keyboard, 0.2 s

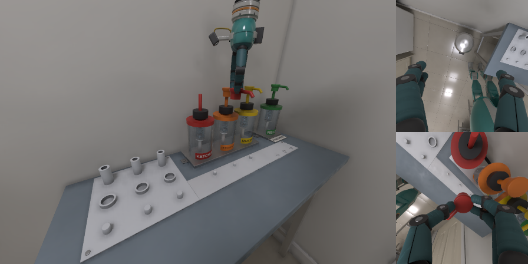R 110 35 391, 0 100 0, 21 0 98, 26, tips 0 -20 144, 12 23 146, -12 22 146. L -475 -74 -24, 0 100 0, 71 0 70, 126, tips 0 75 145, 12 -74 147, -12 -74 147. Base. Head -45 24. Camera 295, 0 41 91, 100 0 0

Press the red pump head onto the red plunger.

R> a37 r24 w16 x15
